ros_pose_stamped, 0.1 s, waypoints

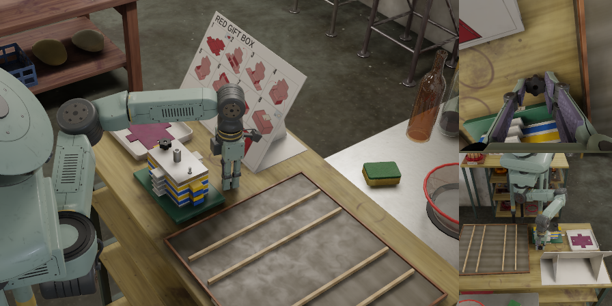R 658 272 25, 0 0 -100, 4 -100 0, 31. Base. Camera 275 -860 1126, 24 72 -65, 95 -30 3
pose: {position: {x: 0.6581, y: 0.2722, z: 0.0252}, orientation: {x: 1.000, y: 0.021, z: -0.002, w: 0.002}}
gripper: {position: 0.0307}
base: {forward: 0.0000, left: 0.0000, turn_left: 0.000}

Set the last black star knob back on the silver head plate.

pose: {position: {x: 0.6581, y: 0.2722, z: 0.0503}, orientation: {x: 0.997, y: 0.077, z: -0.002, w: 0.002}}
gripper: {position: 0.0246}
base: {forward: 0.0003, left: 0.0003, turn_left: 0.000}
